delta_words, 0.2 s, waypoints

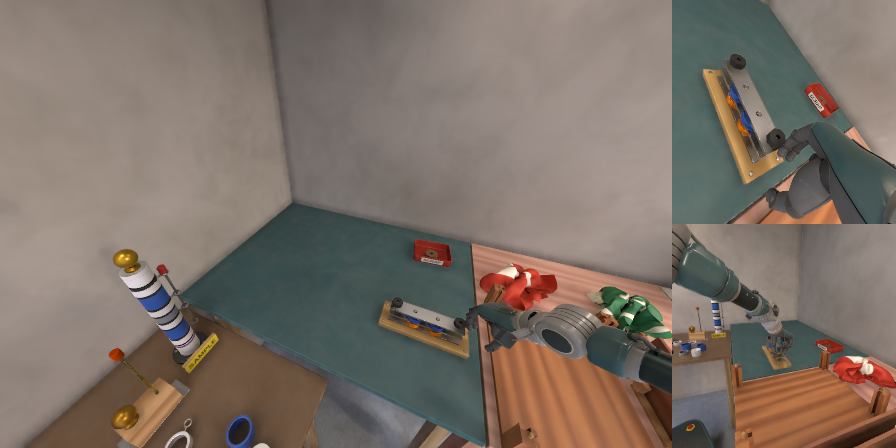R 380 583 319, 0 100 -1, -20 1 98, 44, tips 15 17 124, 23 75 125, 6 77 125, -10 41 66, -21 39 60. Base. Camera 1453, 0 57 82, 100 0 0

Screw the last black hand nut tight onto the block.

R left 15 near 12 cw 1 close 1t500500500i500498500m500501500r500500499l500500500 B500500500
